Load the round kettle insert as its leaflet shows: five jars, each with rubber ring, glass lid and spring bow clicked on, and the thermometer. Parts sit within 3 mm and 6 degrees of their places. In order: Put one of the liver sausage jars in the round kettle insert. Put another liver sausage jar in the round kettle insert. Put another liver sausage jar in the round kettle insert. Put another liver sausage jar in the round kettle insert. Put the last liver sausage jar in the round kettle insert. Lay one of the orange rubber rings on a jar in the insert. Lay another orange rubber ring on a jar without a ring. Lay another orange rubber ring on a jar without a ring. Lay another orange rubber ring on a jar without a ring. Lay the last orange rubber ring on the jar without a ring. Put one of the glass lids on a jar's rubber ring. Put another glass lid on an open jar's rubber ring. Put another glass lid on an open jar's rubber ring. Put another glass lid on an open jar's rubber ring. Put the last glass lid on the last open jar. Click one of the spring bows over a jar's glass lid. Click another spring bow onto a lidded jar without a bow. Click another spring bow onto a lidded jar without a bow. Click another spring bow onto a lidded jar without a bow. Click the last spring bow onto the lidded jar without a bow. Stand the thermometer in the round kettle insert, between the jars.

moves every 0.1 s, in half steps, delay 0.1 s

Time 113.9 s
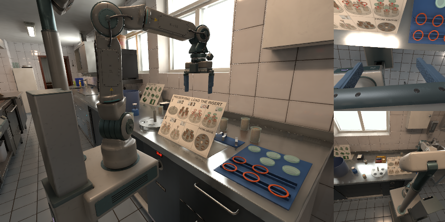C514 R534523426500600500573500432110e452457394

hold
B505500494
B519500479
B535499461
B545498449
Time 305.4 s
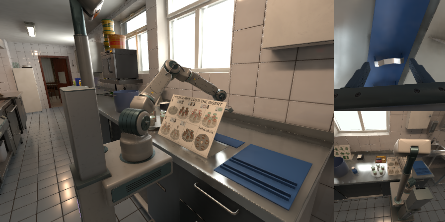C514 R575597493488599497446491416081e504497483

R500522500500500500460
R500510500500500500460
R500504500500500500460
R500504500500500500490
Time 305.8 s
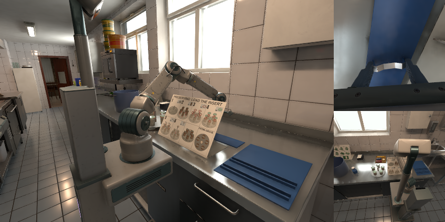C514 R575600493488599497447491416064e505499484

R500502500500500500490
R500490500500500500490
R498472499
R490438506500496500500
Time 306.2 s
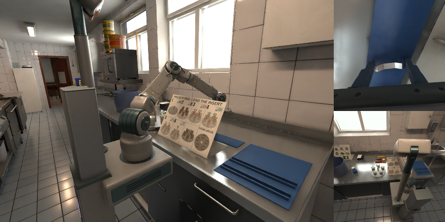C514 R575599493488599497447491416064e505499483

R480410514500490500500e463460488
R463396529500482500500
R447396541499476502500
R437398549499472502500
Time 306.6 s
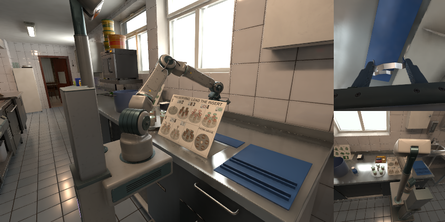C514 R569581497489599497454492411064e498491481

R435400553500470500500
R434402555500470500500
R433404556500468500500
R430406554499468502500e453474485
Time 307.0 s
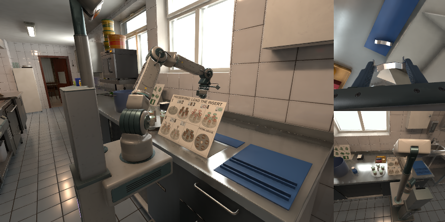C514 R556560508490599494474492404064e486481476

R428408553499470502500e455478486
R422410552500470500500e459480483
R416416551500470500500
R409424547500470500500
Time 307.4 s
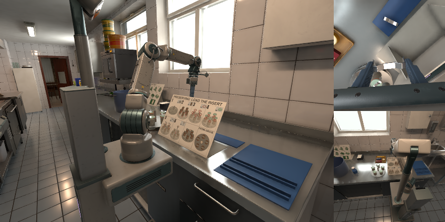C514 R540541520491599492497492400064e476476472

R400436546499472502500
R390456543499472502500
R383476539500472500500
R379502535500474500500
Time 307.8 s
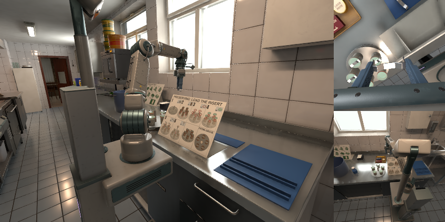C514 R519530529493599490517491402064e468472468

R378522532500476500500
R383542532499476502500e451498493
R388554531499476502500e453504501
R393566531502476501500e457508507
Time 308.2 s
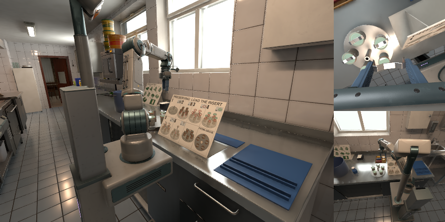C514 R494535537495599488534491407064e458470465

R396570533502476501500
R401576533500476500500
R403580532500476500500
R406582532502476501500
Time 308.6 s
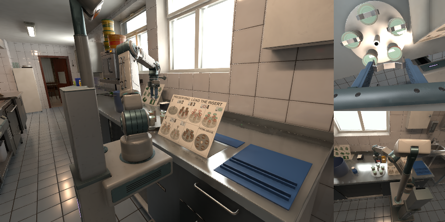C514 R473550544497599488550491414064e449473468

R411582527502478501500
R430580522500484500500
R450574515500488500500
R473556507
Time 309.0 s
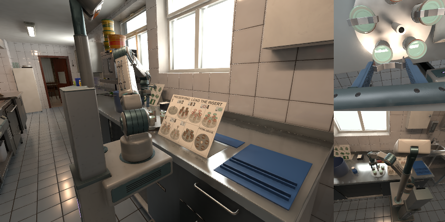C514 R456567549499599487562491422064e442479474

R489536503
R497516501
hold
hold
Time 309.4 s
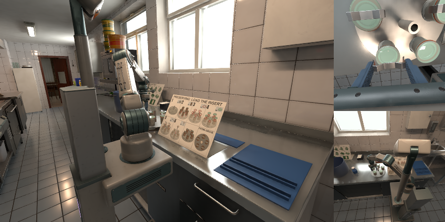C514 R454574550499599488563491423064e440482477

R501500498500498500500
hold
R502504501500500500500
R502514501500502500500
R502524501
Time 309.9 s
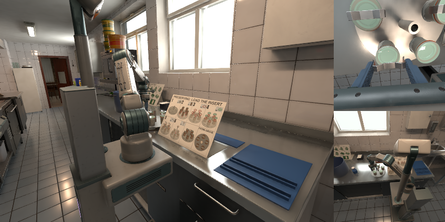C514 R454574550499599488564491423064e440482477

R501528498500502500500e491510508
R501528498
R500528500
R500526500
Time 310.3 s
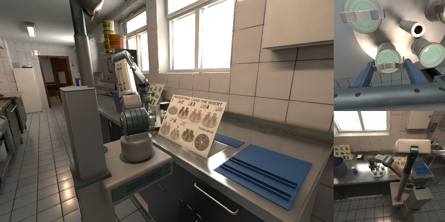C514 R454580550499599488562491422064e439484479

R500522500
R502524501500500500500
hold
R502514501
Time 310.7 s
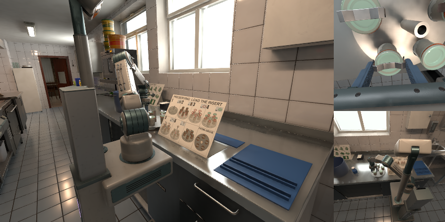C514 R454582550498599488563492422064e439484480

R502500501
R502494501
R502492501
hold
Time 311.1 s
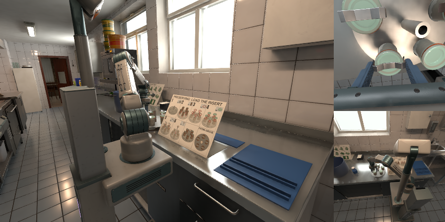C514 R454582550498599488563492423064e439484479

hold
hold
R503502499
R503506499501500498514
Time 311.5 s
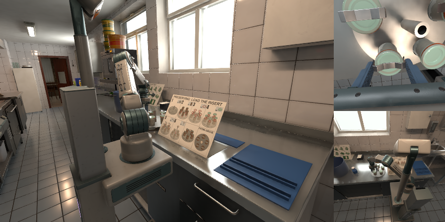C514 R454581550498599487563492422064e439484479

hold
hold
hold
hold
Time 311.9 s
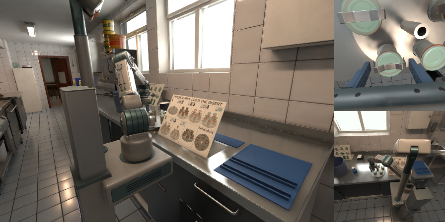C514 R454582550498599488562492422078e439484479

R500488500
R503470499
R510446499500496500500
R524432498501492503500
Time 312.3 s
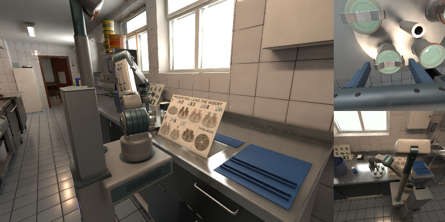C514 R454578550499599488563491423078e439483478

R558438499502480504500
R594456496502470504503
R616474495501462505500e553492505
R623486494501458507500
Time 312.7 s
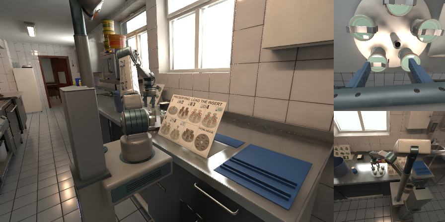C514 R468567549498599489575494434078e446479475

R626492493501456505500
R628494494500456504500
R627496492500456504500
R627502492500454504500
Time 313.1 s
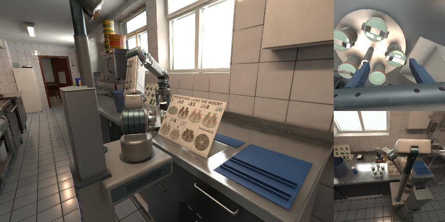C514 R494565548497599488592498460081e459479478

R627506487502454504500
R626510482502452504500
R622516473504448505500
R619522462505442503500e560508495
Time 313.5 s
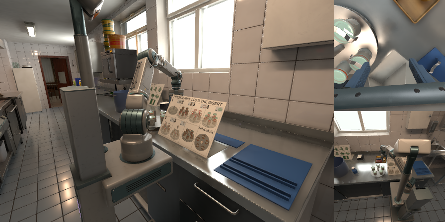C514 R520566544498599489600501493081e473482480

R612528449507438504500
R602534438506434506500
R591540425505430507500
R581544415505430507500
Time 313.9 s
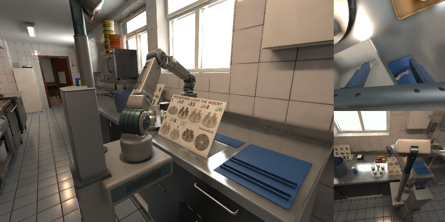C514 R543573533499600492592504538081e487483477

R568546410505430507500
R558552411504434509500
R542558427502448508500
R526560446500464504500e531512495
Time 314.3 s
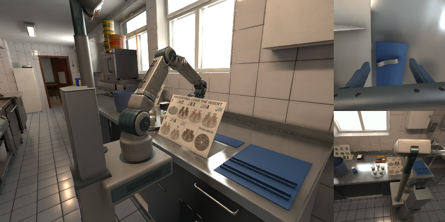C514 R556583514496600494564508577081e499481469

R512548470499480502500
R504532489
R502516497500498500500
hold
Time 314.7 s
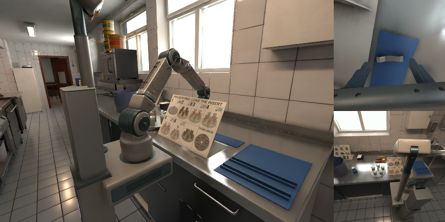C514 R559592509495600493554509584081e504484469

hold
hold
R500508500
R499518497500502500500
R499532497
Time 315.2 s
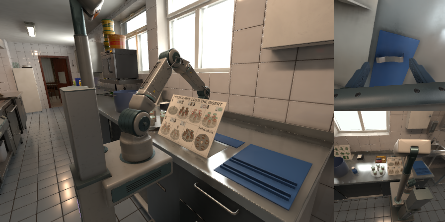C514 R559593509495600493553509584081e504484469

R499540497
R500536500
R500524500500500500460
R500510500500500500460
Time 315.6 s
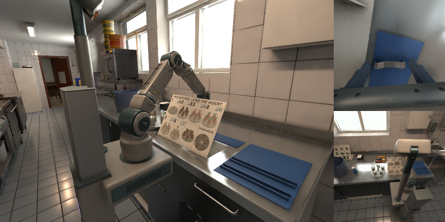C514 R559600509495600493554509584081e506487471

R498502499500500500460
R500502500500500500490
R500500500500500500490
R500488500500500500490
R499470502500502500500
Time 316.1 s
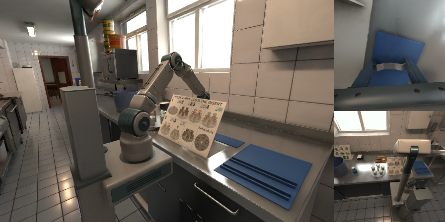C514 R559601509495600493554509584064e507488471

R493440512500508500500
R484418528500516500500
R468414556500532500500
R451424578500548500500e453492522
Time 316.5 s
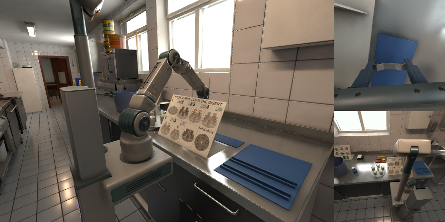C514 R557590511495600493559509581064e503483469

R439434592500558500500e450498531
R429442593500560500500
R419446585500562500500
R411450578499562502500
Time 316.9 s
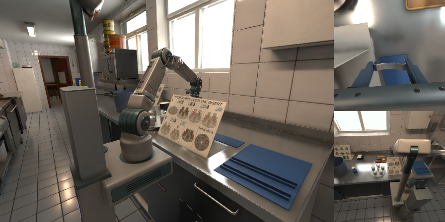C514 R546576529493600496585508553064e493482474

R401452568499560502500
R392458556500558500500
R383464539500554500500
R378468525500550500500e427476486
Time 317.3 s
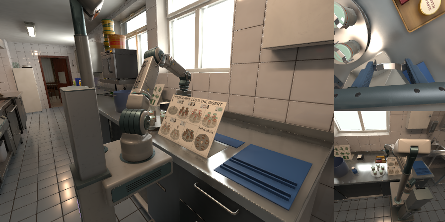C514 R526566544491600499599509512064e481480476

R375476509500548500500
R374482495500550500500
R379492475499556502500
R383504459499562502500
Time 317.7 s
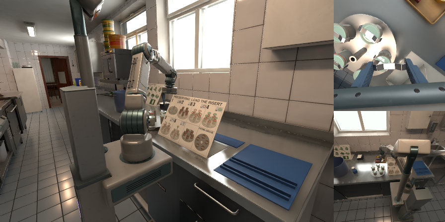C514 R500561547492600502597508476064e467474471

R391520445500566500500
R400532436498564499500
R424544443498554499500e462480458
R448552459499540502500
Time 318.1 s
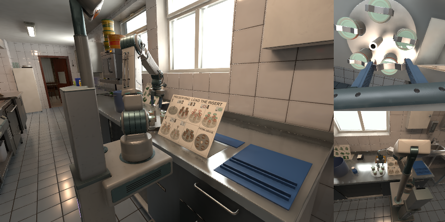C514 R477564537494600506577509436064e456467458

R472546477499522502500
R490534490
R499516497500502500500
hold
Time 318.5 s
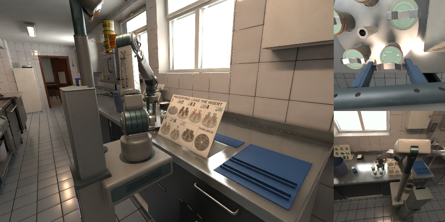C514 R469573531494600507563509423064e452466456

hold
hold
R503510499
R504520500
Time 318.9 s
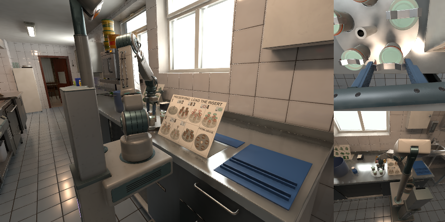C514 R469574531494600507563509423064e452466457

R504528500
R502528501
R500528500
R500528500
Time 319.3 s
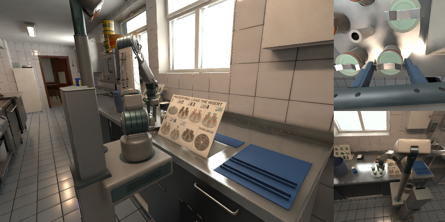C514 R470580531494600507563509423064e452468460

R500526500
R500520500
R500520500
R500516500
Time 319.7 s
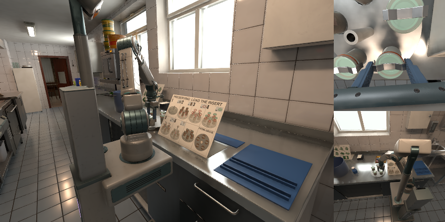C514 R470583531495600507563509423064e452469462

R500502500
R500490500
R500488500
hold
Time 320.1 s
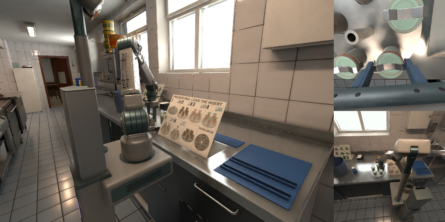C514 R470582531494600506563509423064e452469461

hold
hold
R500504500
R500510500
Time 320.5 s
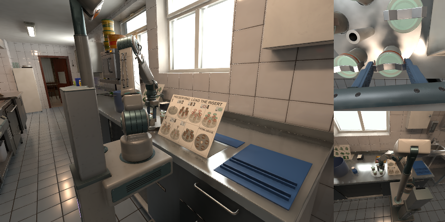C514 R470581531494600507563509423064e452468461

R500518500
R498520499
R498522499
R498526499
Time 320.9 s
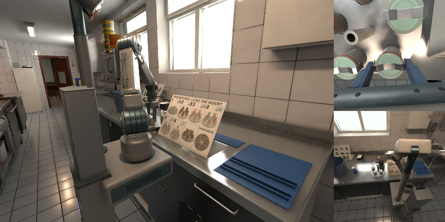C514 R470583531495600507563509423064e452469462

hold
R498524499
R498508499
R498494499
R498490499
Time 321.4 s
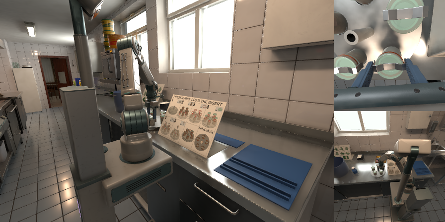C514 R470582531495600507563509423064e452469462

hold
hold
hold
R500484500
